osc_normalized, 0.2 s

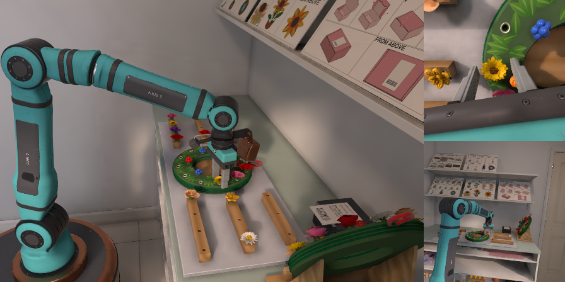R 678 -49 897, 0 1 -100, -42 91 1, 52. Base. Camera 629 -953 1499, 2 89 -46, 100 0 4

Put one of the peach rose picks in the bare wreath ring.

[-0.004, -0.002, 0.059, -0.012, -0.004, -0.042, 0.05, 0.000, 0.000, 0.000]
